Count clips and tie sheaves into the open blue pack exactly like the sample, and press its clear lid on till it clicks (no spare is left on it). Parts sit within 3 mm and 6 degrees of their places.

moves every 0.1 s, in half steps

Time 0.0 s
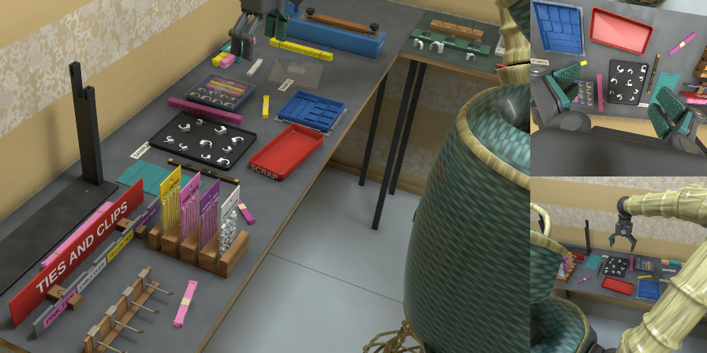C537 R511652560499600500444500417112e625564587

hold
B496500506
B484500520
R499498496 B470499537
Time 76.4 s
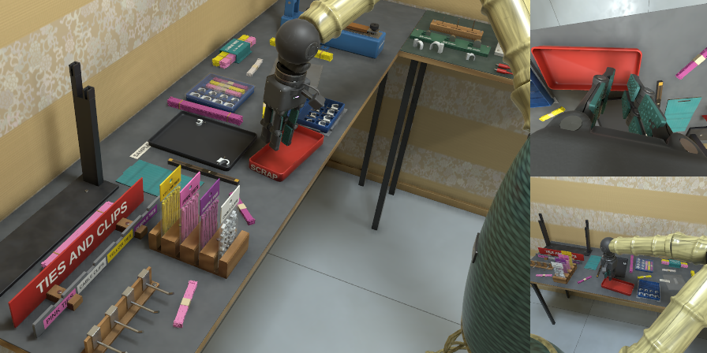C537 R522694537491599505425497434024e618592599

R442500399494520495500e406482429
R443502401494522495500e411488425
R445508404494522495500e415496427
R452520414497520495500e421504433
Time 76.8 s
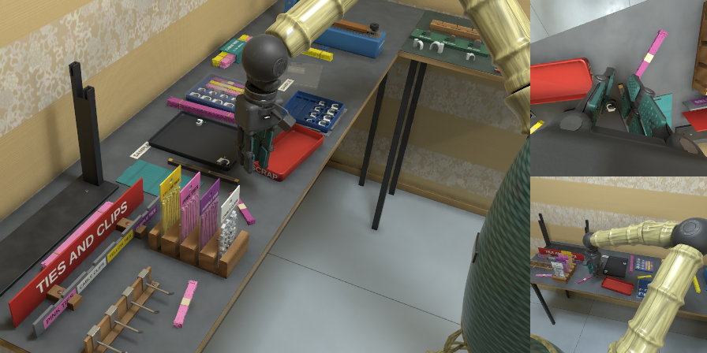C537 R509695515497600502415498447024e598589582

R464534438497516495500
R478544464496512498500
R490540485497508500500
R498528497499506498500
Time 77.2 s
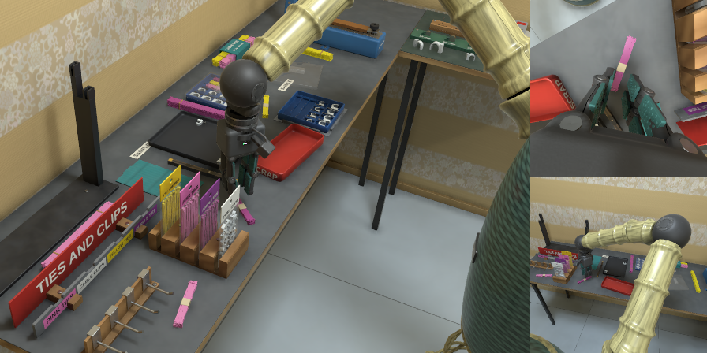C537 R504703506500600501410500455024e587592574

R499512498
hold
hold
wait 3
R500500503
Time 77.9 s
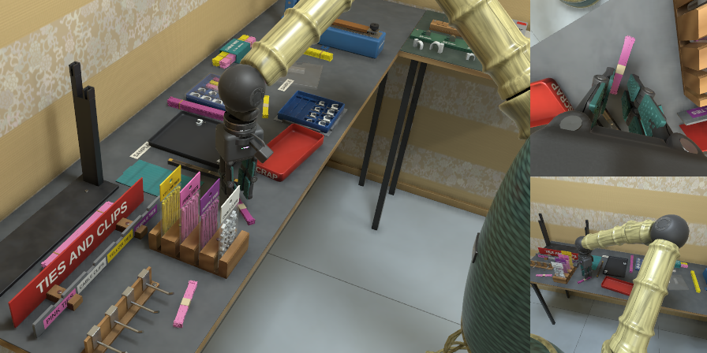C537 R504704505500600500410500457024e586592573

hold
hold
hold
R502482496e506498505
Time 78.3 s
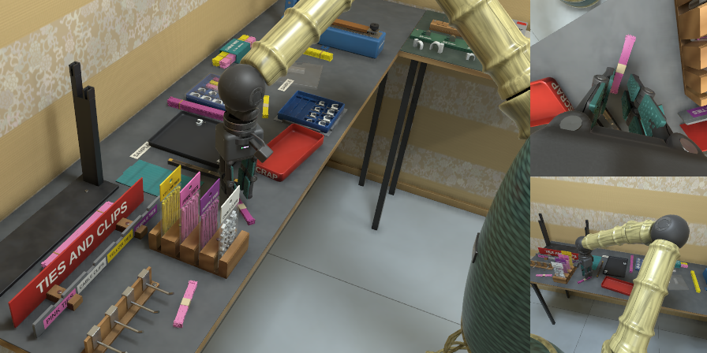C537 R504704506500600500410500457024e586592574

R506470491
R513484481
R518508473
R512520479
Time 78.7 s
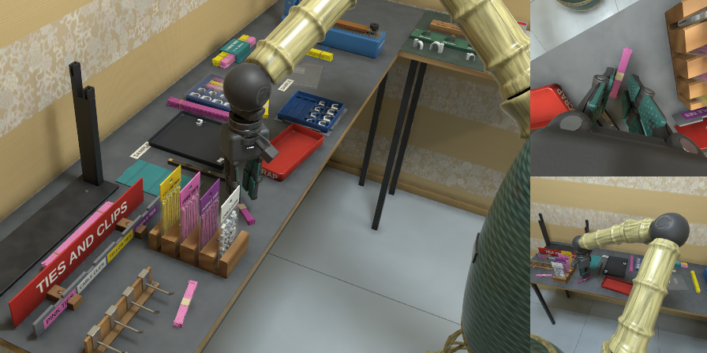C537 R506703501500600500410500457024e587590572

R504520492
hold
R500502500
hold
hold
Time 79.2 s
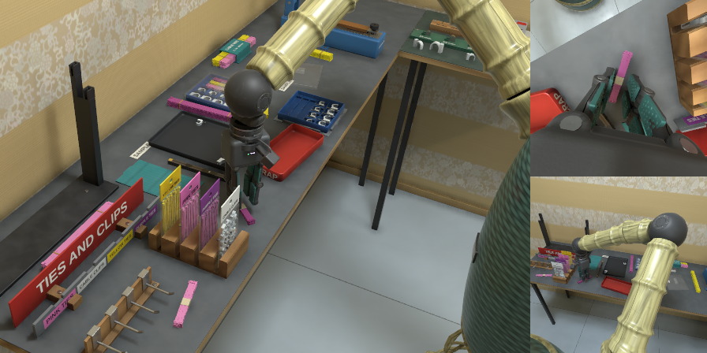C537 R507705501500600500410500457024e586591571

R500484503e506500508
R497470507
R491484519
R487508524
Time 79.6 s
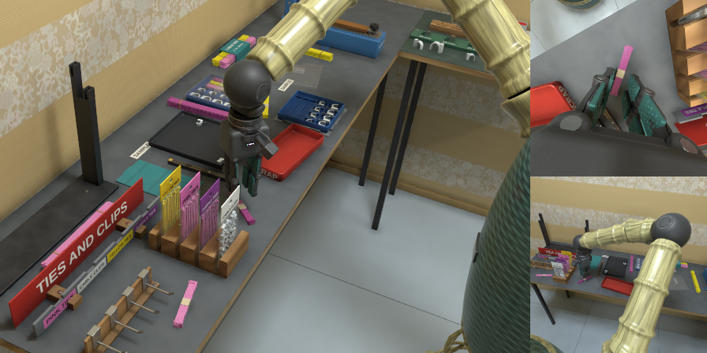C537 R505701504500600500410500457024e588590573

R490520517
R497518507
R500510500
hold
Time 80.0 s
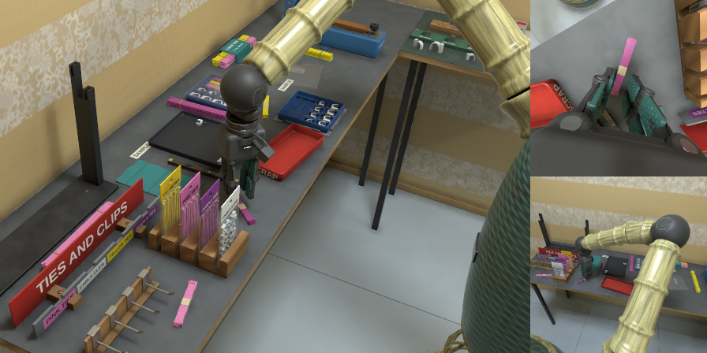C537 R504704505500600500410500457024e586592574

hold
hold
R502482496e506498505
R504470492
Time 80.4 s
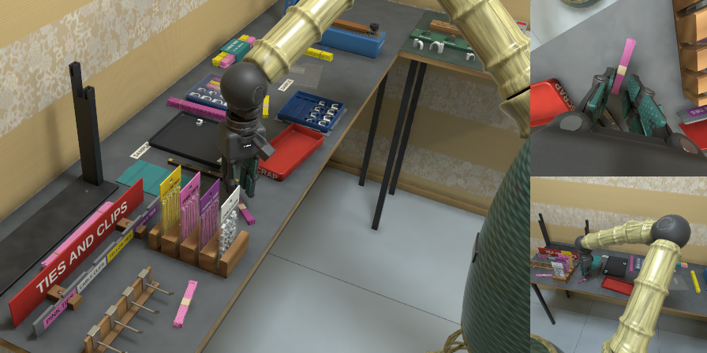C537 R505702505500600500410500457024e587592574

R509484481
R512508475
R509520481
R504518492
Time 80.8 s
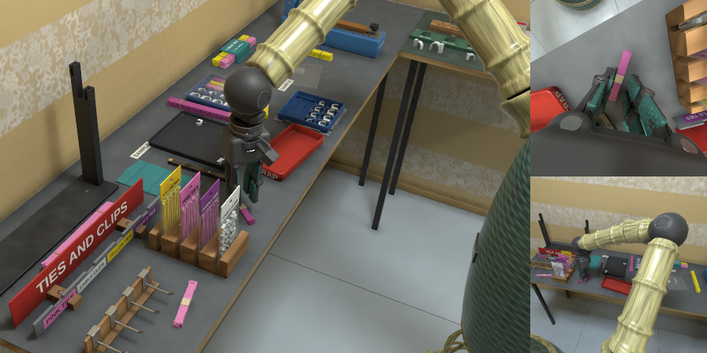C537 R506704501500600500410500457024e586590572

R502510499
hold
hold
hold
R498482504
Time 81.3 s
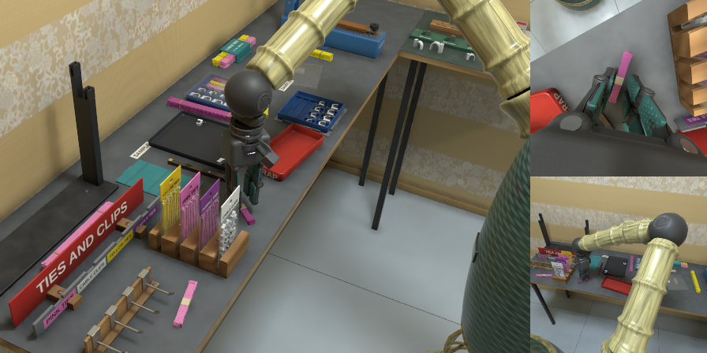C537 R507705501500600500410500457024e586591572

R496470508e514496510
R491482516e508504514
R487508524
R491522519
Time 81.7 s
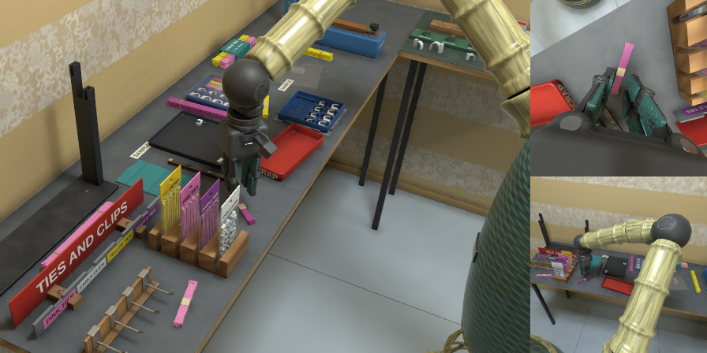C537 R505702505500600500410500457024e587591574

R497518507
R500508500
hold
hold
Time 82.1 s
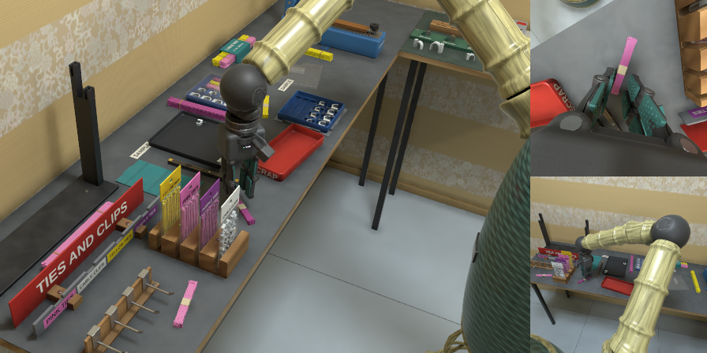C537 R504704506500600500410500457024e586592574

hold
hold
R502506499
R502510499
R499512498
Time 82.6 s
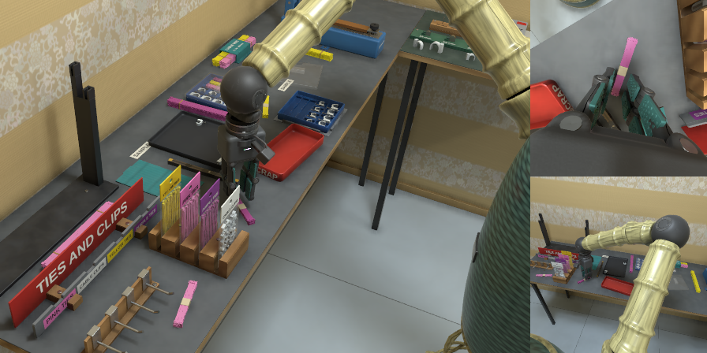C537 R504706506500600500410500457024e586592574

R499512498
R502512499498500501500
R502510499
R500510500e496508505
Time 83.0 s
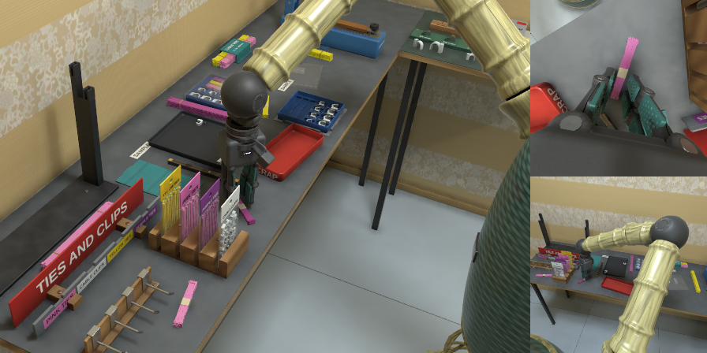C537 R504708506500600499410500457024e585593574

R500510500e495508503
R500508500e497504500
R502504499e499502498
R502502499e499502498
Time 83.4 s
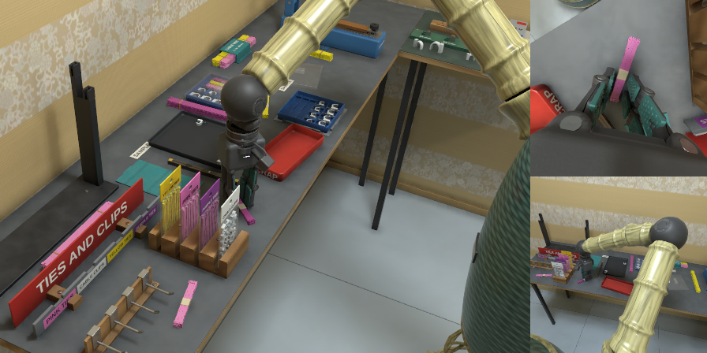C537 R505710505500600499410500457024e585594574

R500500500500500500486
hold
hold
hold
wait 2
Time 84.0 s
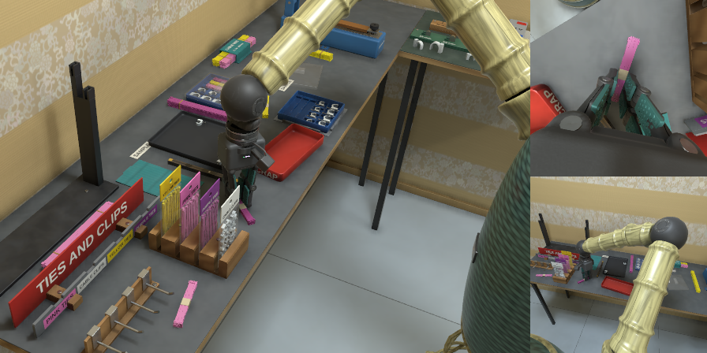C537 R504710506500600499410500457014e585594574

R500480500500502500500
R501456502501504502500e518482502
R508434519502510503500e540470511
R514430541503516505500e558464520
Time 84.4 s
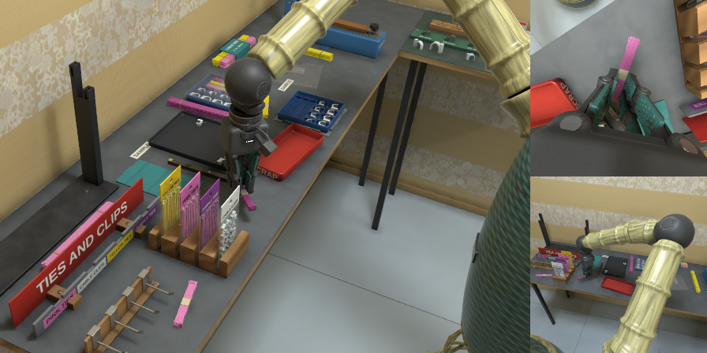C537 R506700508498600501408498462014e589590575

R522446573503520508500e572468537
R530472596503524508500e579478550
R534488608501524509500e582488555
R535496610504524509500e582494555
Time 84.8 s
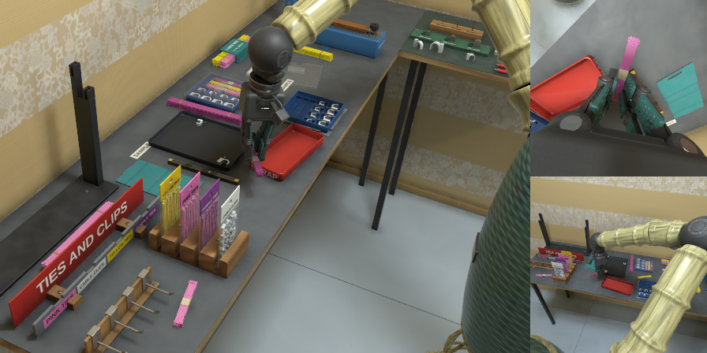C537 R512694529491600503403492478014e607586585

R537500609504524509500e580500552
R537500609503524508500e583502549
R536498611501524509500e585506548
R535498610501524509500e584510546
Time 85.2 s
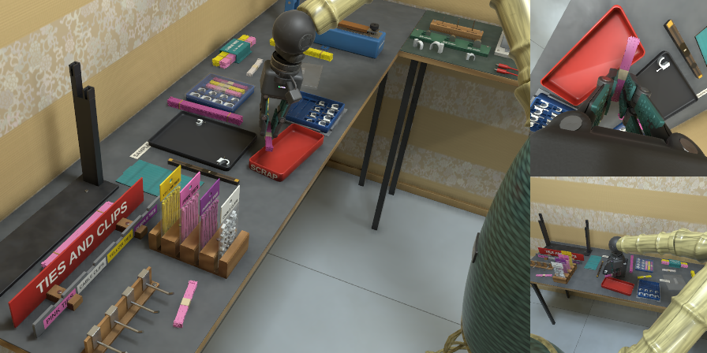C537 R521694554485599506401485496014e625587597

R534500608502524510500e583514545
R534500608502524510500e581520543
R535498610501522509500e583524542
R535498610501522509500e584528539
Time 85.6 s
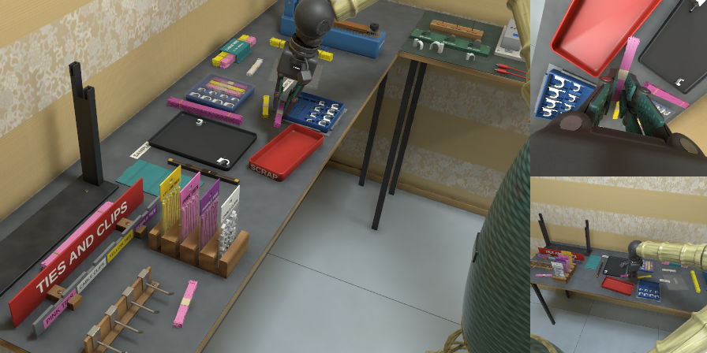C537 R529694578479597508403478513014e644592607

R534498608500524510500e584532536
R535500610500524510500e583536535
R533506604500522510500e573540532
R529516594500522510500e564540529
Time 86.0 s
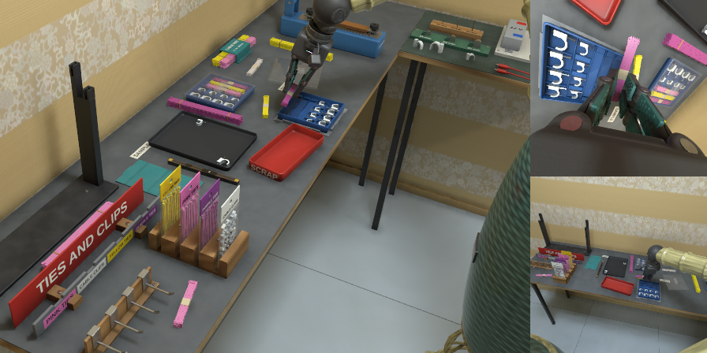C537 R536695601473596511409471530014e662600615

R522532570501518509500e542536522
R514540544500514507500e520526515
R505536521501510504500e504514509
R501524504501506502500e496506505
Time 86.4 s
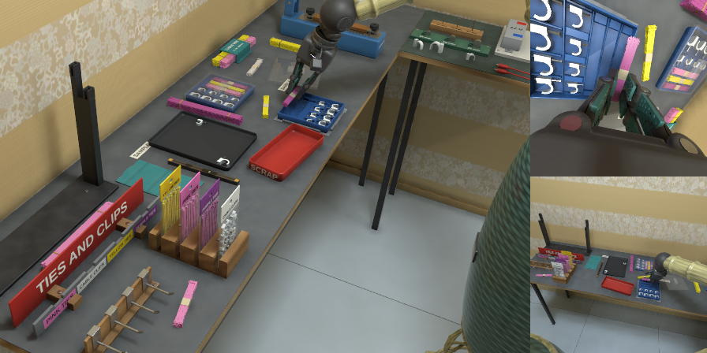C537 R539703609470594514414467538014e668607619

R500512497e496502501
R500504497e500502500
hold
hold
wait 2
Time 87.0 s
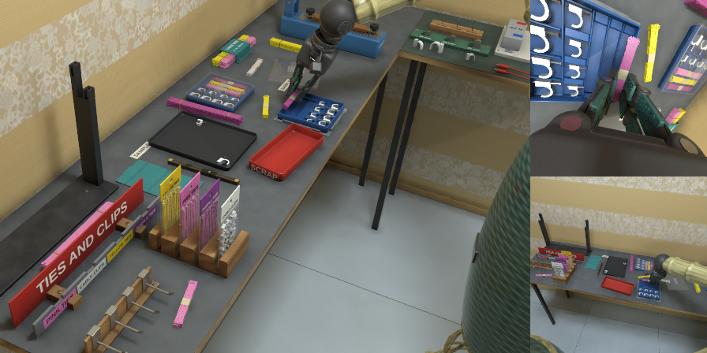C537 R539704609470594514414467539014e668607619

hold
R499498498
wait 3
R502506499
R503512498
R502514499499500498500
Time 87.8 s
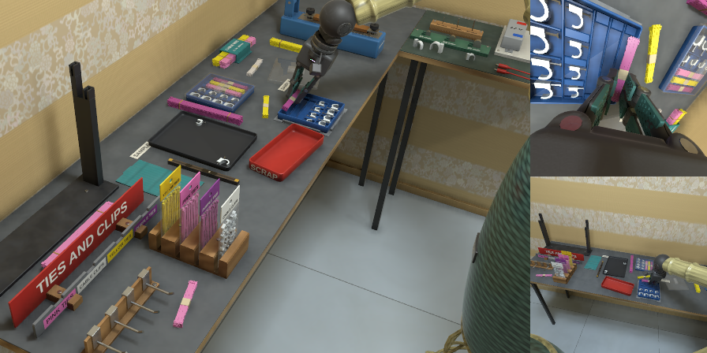C537 R539705609470594514414467539014e668607619

R502510499
R499506498
R499502498500500500510
R500500500500500500505
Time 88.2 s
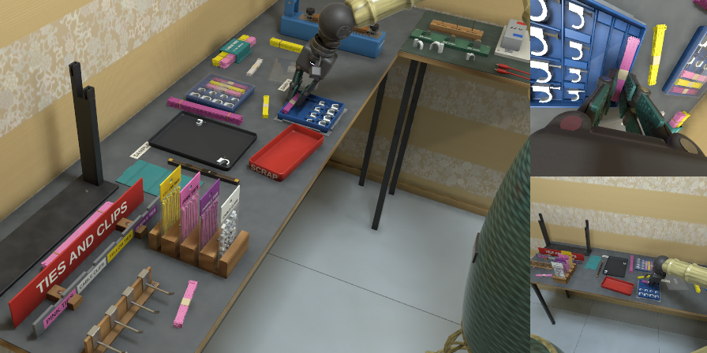C537 R539707609471595514414468539015e667607620

hold
hold
hold
hold
R499478498502498499500
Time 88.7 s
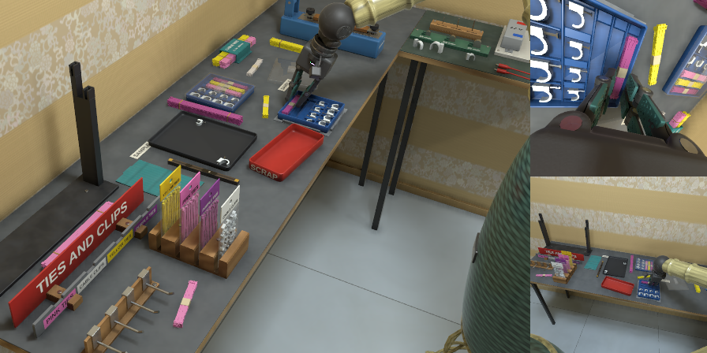C537 R540707609471595513414468539020e667608620

R495454496501496494505
R472438491500484486500e465474485
R443442484497472475500e420470480
R419470478494468470500e382474475
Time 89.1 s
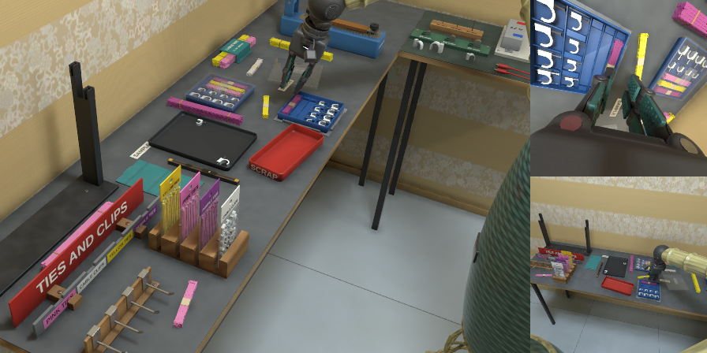C537 R533696608479597510407477529025e659602616

R411500474492468471500e364490473
R429528479494470477500e383508482
R455548488493476483500e414522492
R479546495494484487500e448524499
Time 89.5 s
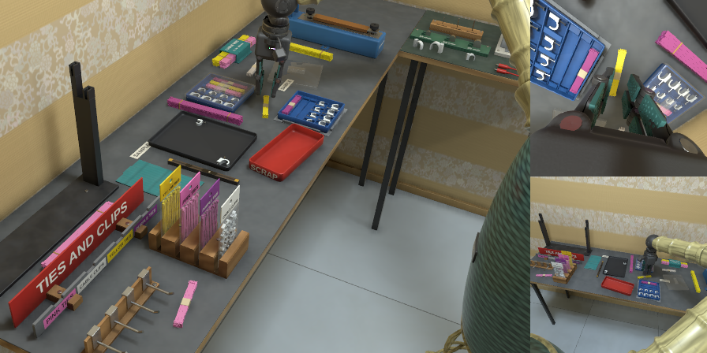C537 R518700604496600502400496508025e634603612

R493532497497488492500
R499514498
R502502499500498500500
hold
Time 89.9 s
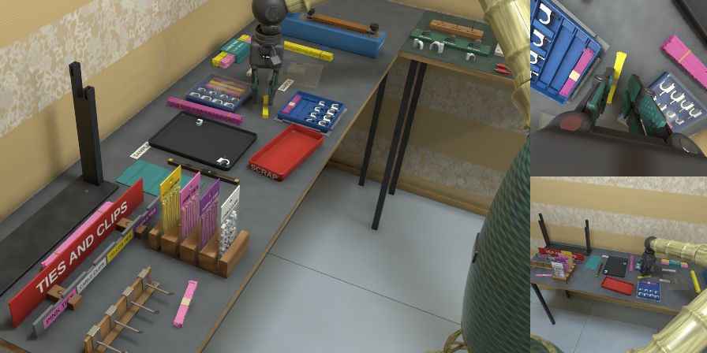C537 R517705603500600500400500503025e630605612

hold
R500500500
R502502499
R503506500
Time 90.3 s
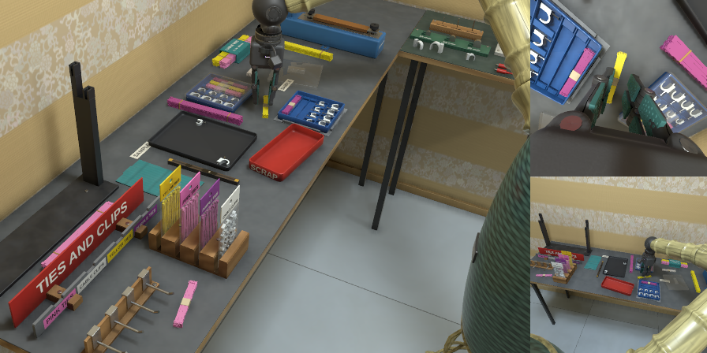C537 R518705603500600500400500502025e630605613

R506510501
R507510503
R507508503
R506508501
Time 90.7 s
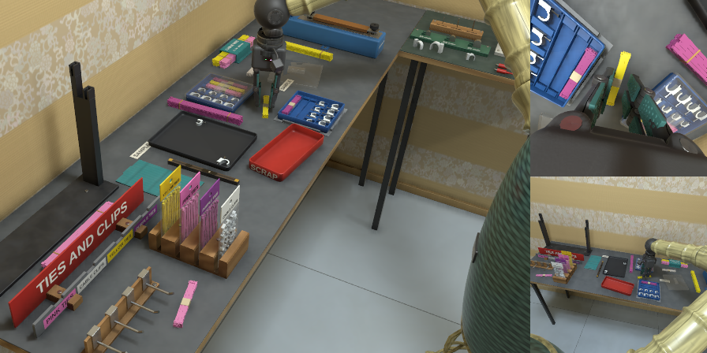C537 R519707604500600500400500503025e630606613

R503510500
R502510499
R502510499500502500500
R502508499
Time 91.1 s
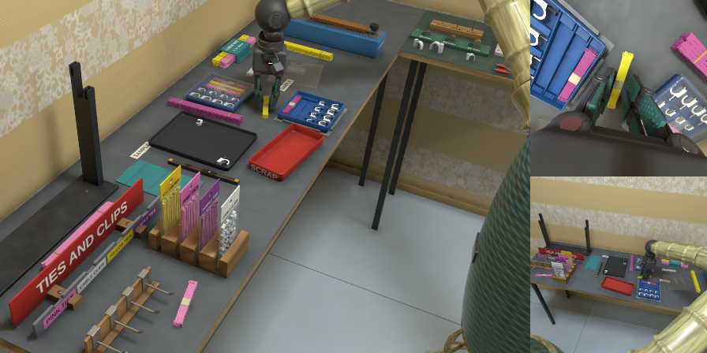C537 R519710604500600500400500503025e630606613

R502506499
hold
hold
R499498498500500500486
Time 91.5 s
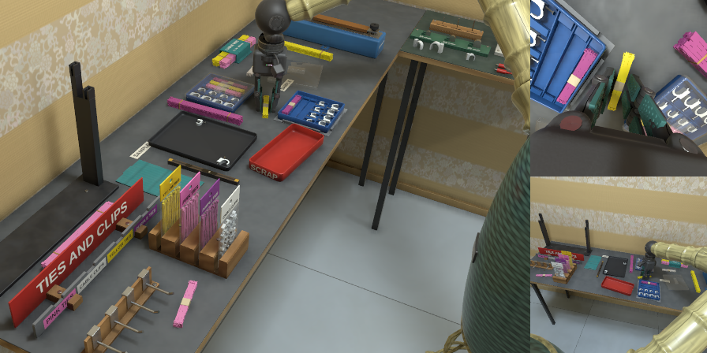C537 R520711604500600500400500503025e630606614

hold
hold
hold
hold
R500498500500500500496
R500498500500500500505
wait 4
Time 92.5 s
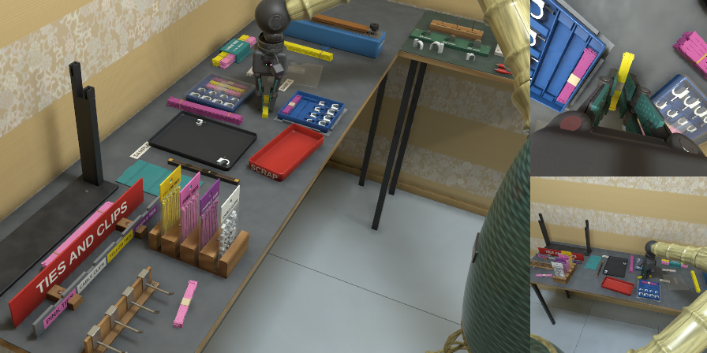C537 R519710604500600500400500503014e630606614

R500482497e507500503
R502464499
R509442499502510506500
R520432498505520511500e554468497
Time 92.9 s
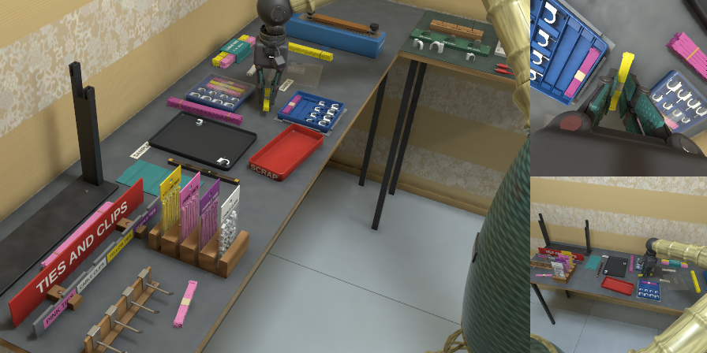C537 R520703604498600500400498507014e634604613

R548440496506526513500e583472503
R571462494506528515500e602482509
R583492496504528517500e607496513
R575516496502526513500e591508515
